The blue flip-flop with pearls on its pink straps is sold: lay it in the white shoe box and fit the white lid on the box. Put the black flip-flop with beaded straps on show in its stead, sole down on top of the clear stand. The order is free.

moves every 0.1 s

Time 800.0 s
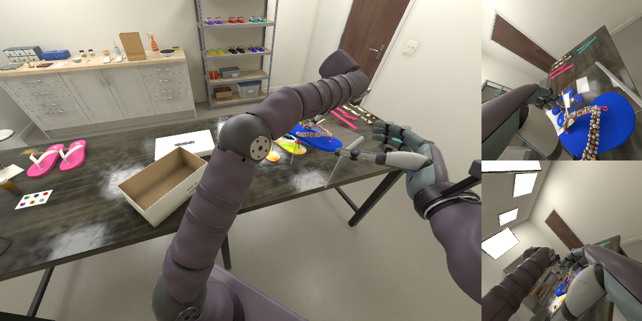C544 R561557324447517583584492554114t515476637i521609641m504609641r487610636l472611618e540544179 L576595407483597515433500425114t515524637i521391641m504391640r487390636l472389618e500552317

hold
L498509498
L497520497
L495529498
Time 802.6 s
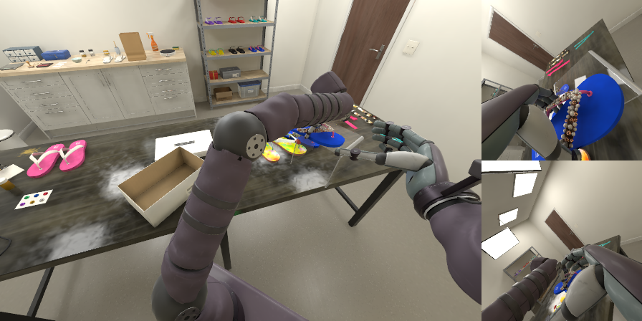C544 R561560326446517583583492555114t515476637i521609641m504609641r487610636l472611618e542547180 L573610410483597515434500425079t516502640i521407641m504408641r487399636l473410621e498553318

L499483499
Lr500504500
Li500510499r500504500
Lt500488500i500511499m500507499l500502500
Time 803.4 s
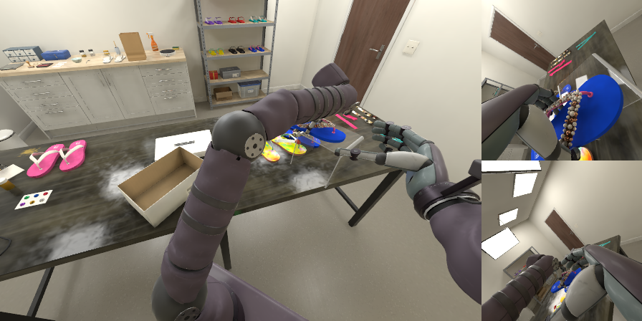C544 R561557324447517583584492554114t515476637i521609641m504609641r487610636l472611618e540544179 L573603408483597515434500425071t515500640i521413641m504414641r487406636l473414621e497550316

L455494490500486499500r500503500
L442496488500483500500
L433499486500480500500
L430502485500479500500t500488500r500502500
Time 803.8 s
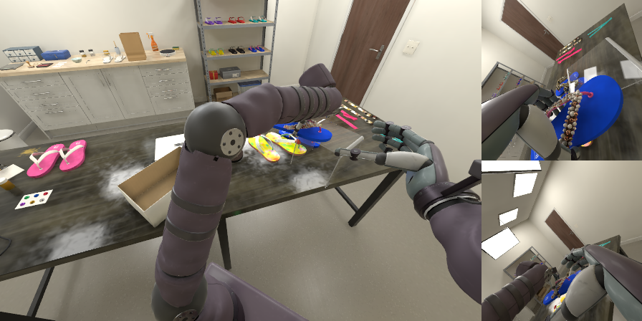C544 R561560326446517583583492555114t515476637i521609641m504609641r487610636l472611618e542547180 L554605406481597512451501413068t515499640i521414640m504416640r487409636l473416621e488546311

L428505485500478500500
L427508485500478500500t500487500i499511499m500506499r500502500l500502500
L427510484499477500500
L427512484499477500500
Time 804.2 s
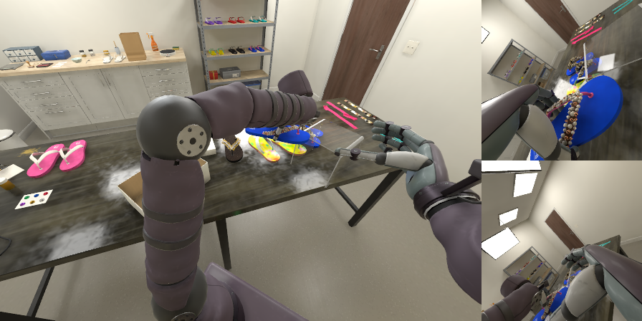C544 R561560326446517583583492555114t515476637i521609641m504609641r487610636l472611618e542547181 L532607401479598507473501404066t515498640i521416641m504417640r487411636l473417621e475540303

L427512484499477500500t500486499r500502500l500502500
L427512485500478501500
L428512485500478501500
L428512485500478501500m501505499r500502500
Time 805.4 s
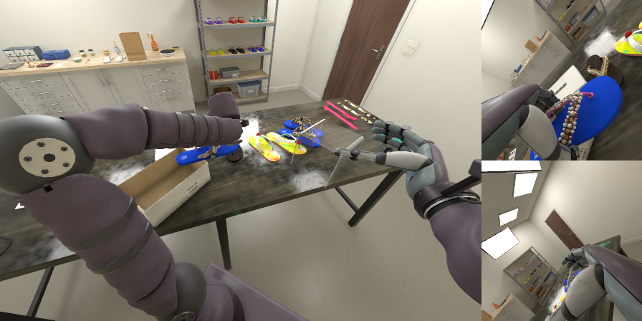C544 R561560326446517583583492555114t515476637i521609641m504609641r487610636l472611618e542547181 L465619387480598491544500410064t515497640i521417640m504418640r487414636l473418621e438540291

L428511485500478500500
L428511485500478500500e472509487
L429511485500478501500
L431511485500479501500
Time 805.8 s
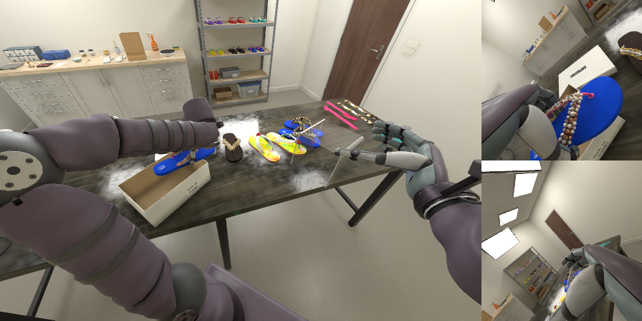C544 R561560326446517583583492555114t515476637i521609641m504609641r487610636l472611618e542547181 L443623382483598486563500423064t515497640i521417640m504418640r487414636l473418621e429543286

L437511486500480501500
L443511487500482500500
L451512489500485500500
L460512491500488500500t500485499i500510499m500506499r500502500
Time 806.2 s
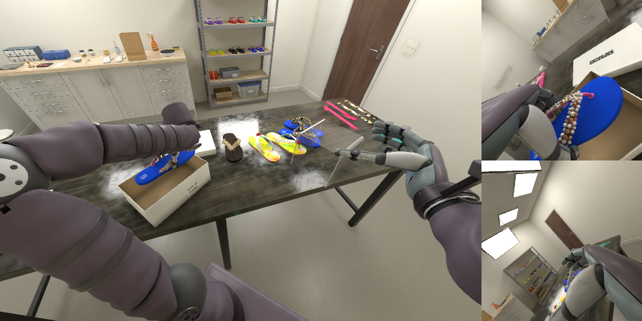C544 R561560326446517583583492555114t515476637i521609641m504609641r487610636l472611618e543547181 L425627378486598483577500436064t515497640i521417640m504418640r487414636l473418621e425544283

L473509494500492501500
hold
hold
hold
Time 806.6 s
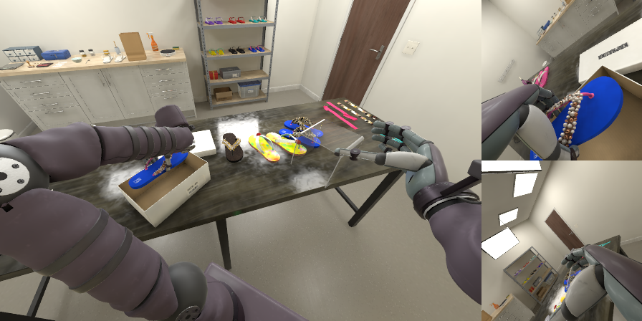C544 R561560326446517583583492555114t515476637i521609641m504609641r487610636l472611618e543547181 L420629377487598483580500440063t515496640i521418641m504419640r488415636l473419621e425544283

hold
hold
L501499499
hold
L502499499
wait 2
L502512500
L501525500
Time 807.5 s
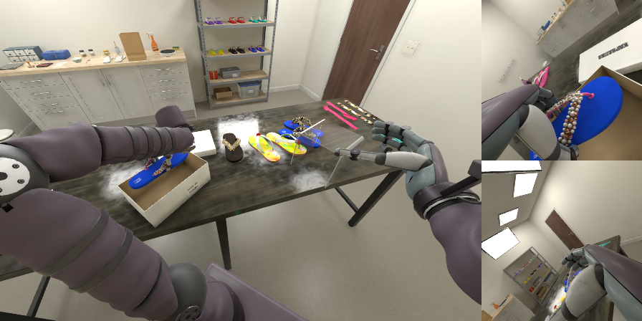C544 R561560326446517583583492555114t515476637i521609641m504609641r487610636l472611618e543547181 L420629377486598483580501440062t515496640i521418641m504419640r488415636l473419621e426544283

L501539500
L500545500
L501549499t501486500m500505500r500502500
L500550499
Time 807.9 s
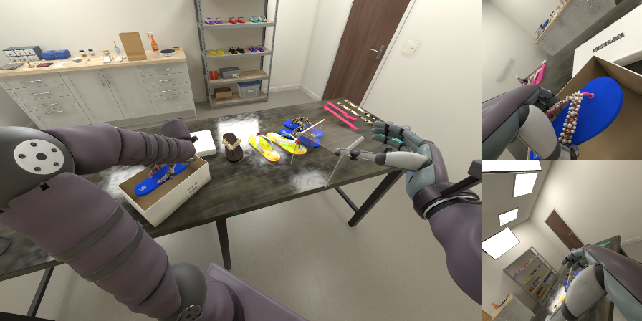C544 R561560326446517583583492555114t515476637i521609641m504609641r487610636l472611618e542547181 L420642377486597482580501440062t515496640i521418641m504419640r487415636l473419621e433542289

L500549499
L500546500
L500542499500500499500
L500536499e534502530
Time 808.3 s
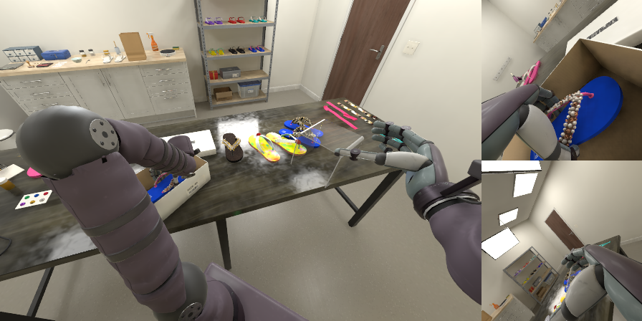C544 R561560326446517583583492555114t515476637i521609641m504609641r487610636l472611618e542547181 L420657377486597482580500440062t516496640i521418641m504420641r487415636l473419621e444541299

L501529499e529504526
L501522499e523504521
L501514499e514503513
L500507499e507502507
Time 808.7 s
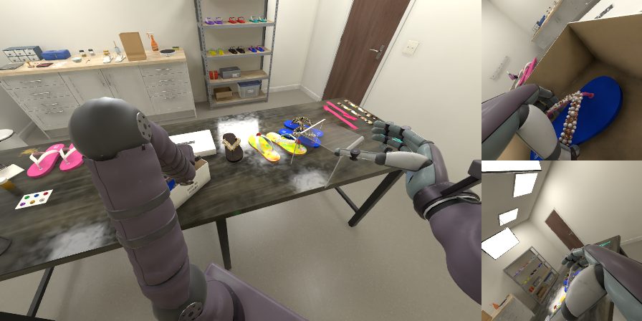C544 R561560326446517583583492555114t515476637i521609641m504609641r487610636l472611618e542547180 L420666377487597482580500440062t516496640i521418641m504420641r487415636l473419621e452542306

Le502501503
hold
hold
hold
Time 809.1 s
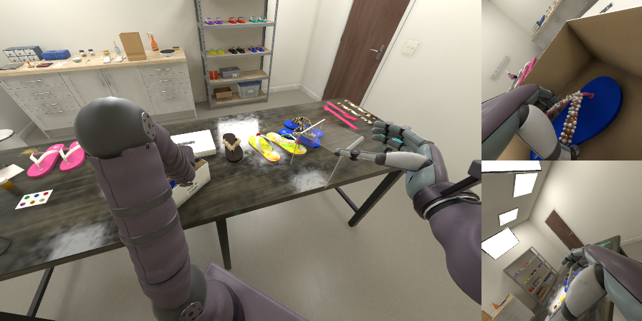C544 R561560326446517583583492555114t515476637i521609641m504609641r487610636l472611618e542547180 L420666377487598482580500440064t516497640i521418641m504419641r487415636l473419621e452542307

Lt500489499i500507499m500504499
Lt500496500i500502500m500501500r500501500
Lt500501500i500499500m500499500r500499500l500499500
Lt500503500i500497500m500497500r500496500l500496500
Lt500505500i500495500m500495500r500494500l500494500
Lt500517500i500483500m500483500r500484500l500482500
Lt500526497i500476500m500474500r500478500l500477499
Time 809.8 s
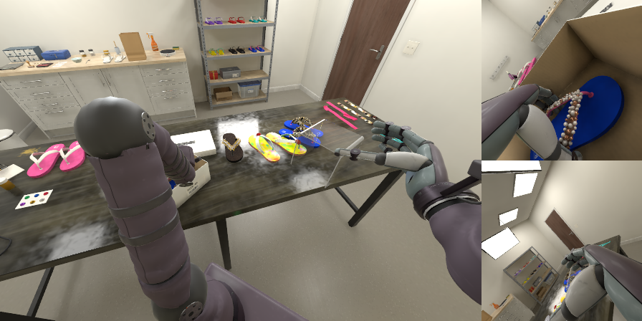C544 R561560326446517583583492555114t515476637i521609641m504609641r487610636l472611618e543547180 L420666377487598482580500440080t516506640i521409641m504411641r487407636l473409621e452542307

Lt500520497r500484499l500482498
Lt500509497i500490499r500492499
Lt500501500i500498500l500497498
L500498500
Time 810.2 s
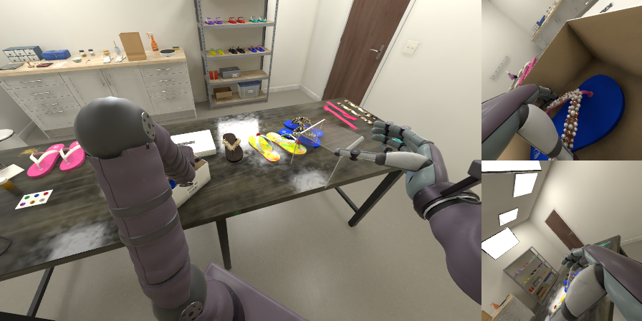C544 R561560326446517583583492555114t515476637i521609641m504609641r487610636l472611618e543547180 L420666377487598482580500440114t516525637i521390641m504390641r487390636l472392620e452542307

L501493500
L502486501
L503475502
L503466503
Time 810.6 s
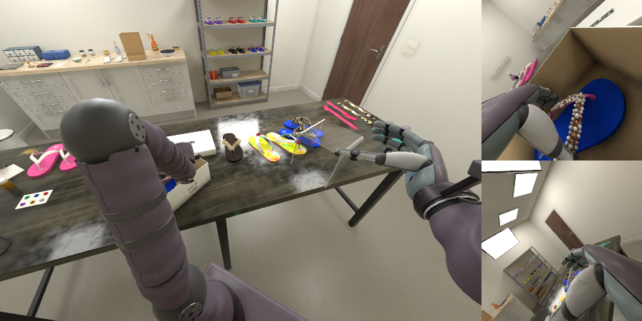C544 R561560326446517583583492555114t515476637i521609641m504609641r487610636l472611618e543547180 L421662378487598482580500440114t516525637i521390641m504390641r487390636l472393620e450541304

L503455503
L502447501
L501442500
L500441499
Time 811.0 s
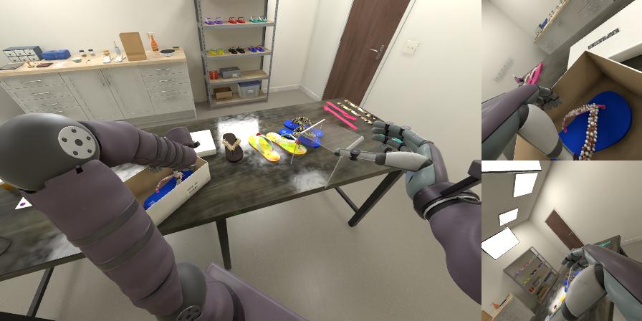C544 R561560326446517583583492555114t515476637i521609641m504609641r487610636l472611618e543547180 L421646379487598483580500440114t516525637i521390641m504390641r487390636l472393620e438541294

L500444498
L500450498
L500464499
hold
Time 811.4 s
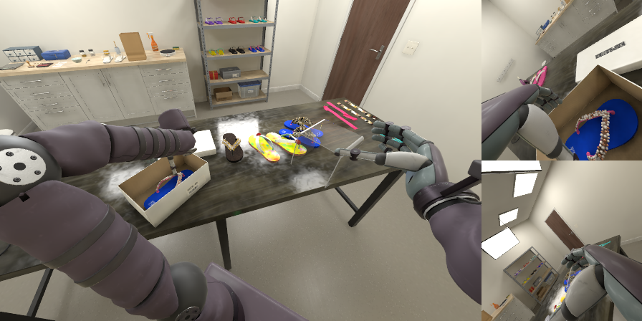C544 R561560326446517583583492555114t515476637i521609641m504609641r487610636l472611618e543547181 L421632378487598483580500440114t516525637i521390641m504390641r487390636l472393620e428543286

L501491499
hold
hold
hold
L506495505500505501500
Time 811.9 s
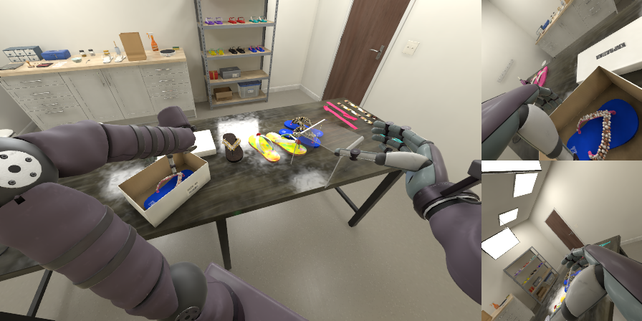C544 R561560326446517583583492555114t515476637i521609641m504609641r487610636l472611618e543547181 L421630378487598482580500440114t516525637i521390641m504390641r487390636l472393620e427544285

L511492512501510501500
L518491519501517501500
L523494523502521501500e500501504
L525497526502525501500
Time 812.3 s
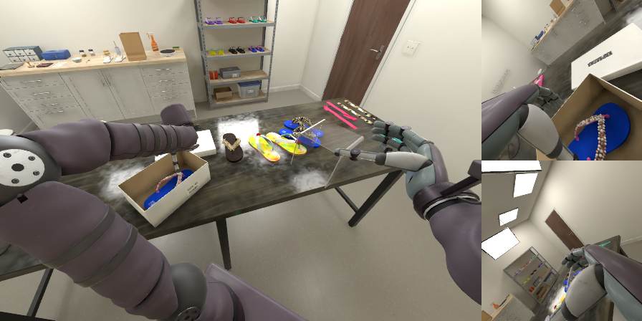C544 R561560326446517583583492555114t515476637i521609641m504609641r487610636l472611618e543547181 L425628383484598485571501430114t516525637i521390641m504390641r487390636l472393620e428543286

L527498527502526501500
L527499528502527501500
L528499528502527501500
L527499528502527501500
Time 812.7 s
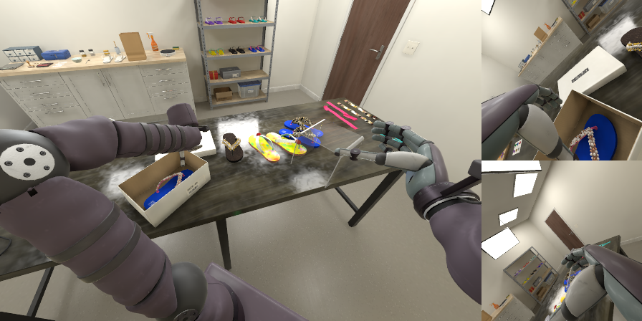C544 R561560326446517583583492555114t515476637i521609641m504609641r487610636l472611618e542547181 L433628392479597492548503412114t516525637i521390641m504390641r487390636l472393620e430543288

L527499528503527501500
L527499528503527500500
L528499528503527500500
L527499528502527500500
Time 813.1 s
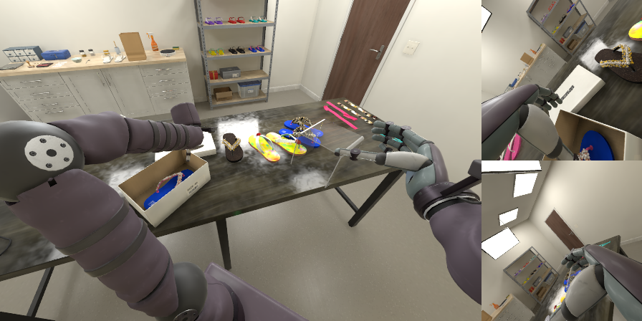C544 R561560326446517583583492555114t515476637i521609641m504609641r487610636l472611618e542547181 L441628402477597500521505402114t516525637i521390641m504390641r487390636l472393620e434542291

L527499528502527501500
L527498528503527501500
L526499528503527501500
L526498528503527501500
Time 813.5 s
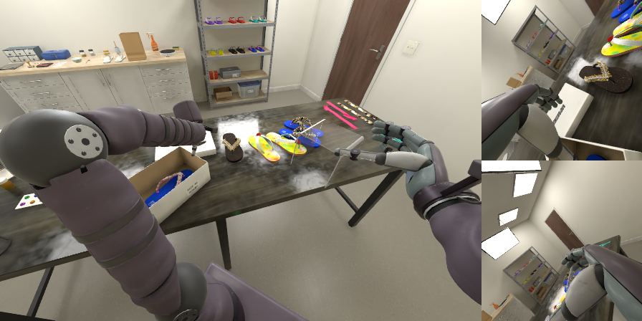C544 R561560326446517583583492555114t515476637i521609641m504609641r487610636l472611618e542547180 L450628411477597509492507401114t516525637i521390641m504390641r487390636l472393620e442540295

L525498528502527501500
L525498528503526501500
L524499528503525501500
L524501528503526501500
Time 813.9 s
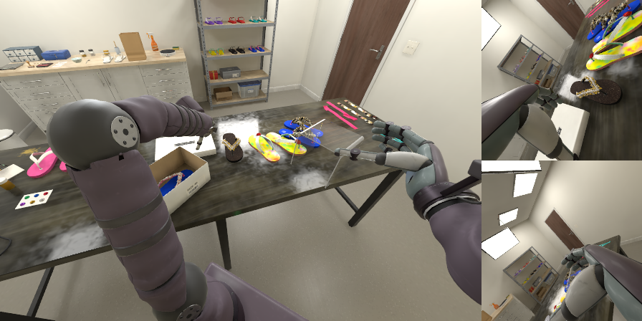C544 R561560326446517583583492555114t515476637i521609641m504609641r487610636l472611618e542547180 L457628420480597517464509407114t516525637i521390641m504390641r487390636l472393620e450541302

L525503528502526500500e503513532
L526507528502527500500e499517535
L528510528502528500500
L528513528502528500500
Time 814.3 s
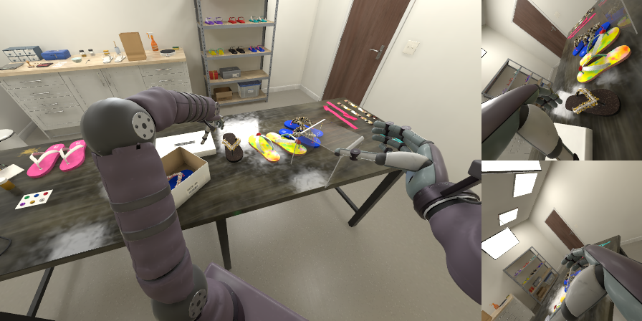C544 R561560326446517583583492555114t515476637i521609641m504609641r487610636l472611618e542547180 L465630430484596523440509421114t516525637i521390641m504390641r487390636l472393620e450545313

L527515528502528500500
L526516528502528500500
L526516528502528500500
L525516528503527500500
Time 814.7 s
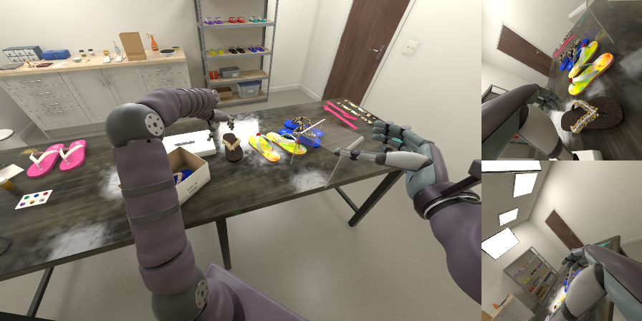C544 R561560326446517583583492555114t515476637i521609641m504609641r487610636l472611618e542547180 L472634438490596528421510439114t516525637i521390641m504390641r487390636l472393620e448554325

L524516527503526500500
L522517526502524500500
L520518524502522500500
L516523518501518500500
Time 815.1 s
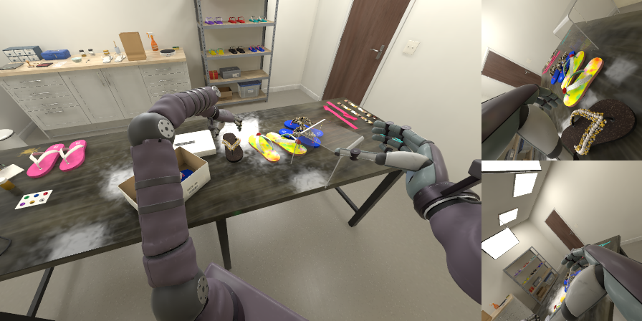C544 R561560326446517583583492555114t515476637i521609641m504609641r487610636l472611618e542547180 L481640448499595532407510466114t516525637i521390641m504390641r487390636l472393620e448566337

L511529513501513500500
L507525506
hold
L502506500
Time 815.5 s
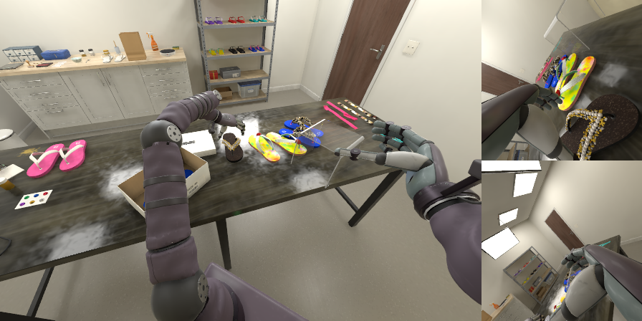C544 R561560326446517583583492555114t515476637i521609641m504609641r487610636l472611618e542547180 L484648451502595532403510476114t516525637i521390641m504390641r487390636l472393620e448574343

hold
hold
hold
hold
hold
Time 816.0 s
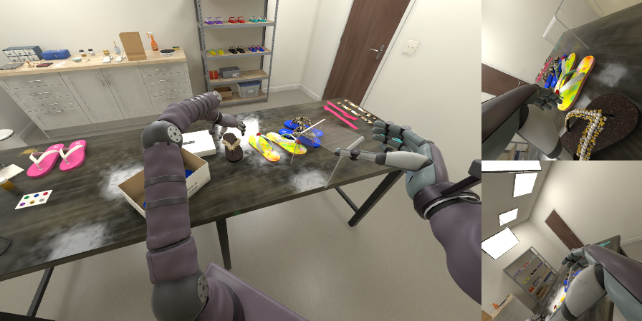C544 R561560326446517583583492555114t515476637i521609641m504609641r487610636l472611618e542547180 L484649451503595532403511477114t516525637i521390641m504390641r487390636l472393620e448574344

L500498498
L499497498
hold
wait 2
L501509500
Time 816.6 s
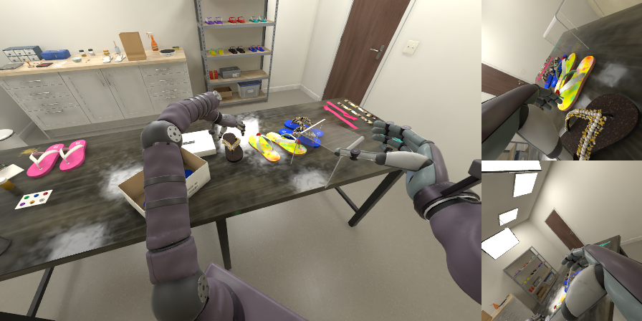C544 R561560326446517583583492555114t515476637i521609641m504609641r487610636l472611618e542547180 L484648451503595532403511477114t516525637i521390641m504390641r487390636l472393620e448574343

L501520501
L501530503
L501533504
L501532505
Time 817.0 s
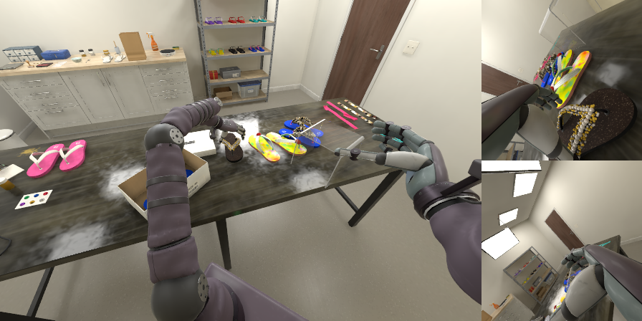C544 R561560326446517583583492555114t515476637i521609641m504609641r487610636l472611618e542547180 L484657453503595532403510477114t516525637i521390641m504390641r487390636l472393620e448577346

L501529505
L501525505
L501520504
hold
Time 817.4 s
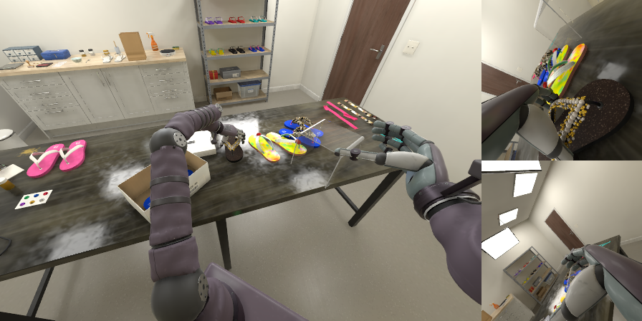C544 R561560326446517583583492555114t515476637i521609641m504609641r487610636l472611618e542547180 L484665454503595532403511477114t516525637i521390641m504390641r487390636l472393620e448583349

L500506500
hold
Lt499499501
hold
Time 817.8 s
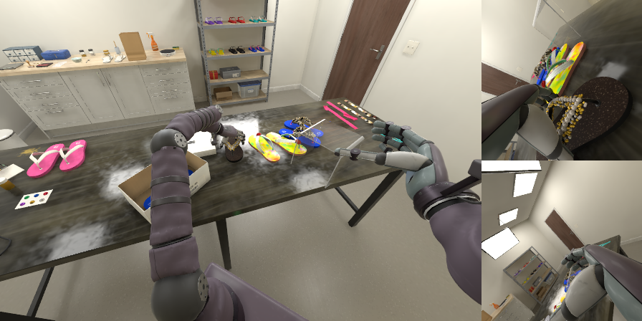C544 R561560326446517583583492555114t515476637i521609641m504609641r487610636l472611618e542547180 L484667455502595532403510477114t515525637i521390641m504390641r487390636l472393620e448584349

hold
L500500499i500506500m500506500r500507500l500503500
L500501499i500512500m500512500r500513500l500512500
Li500511500m500512500r500513500
Li500511500m500512500r500500501
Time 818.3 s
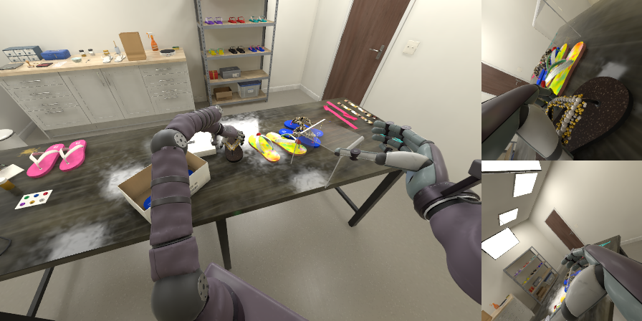C544 R561560326446517583583492555114t515476637i521609641m504609641r487610636l472611618e542547180 L485667455503595532403511477109t515525637i521401641m504401641r487398635l473405622e448584349

L500500499i500511500m500512500l500508499
L500499499i500511500m500507500l500512500
L500491499t500495502i500499500m500499500l500501500
L499481499t500488504i500501500l500495500
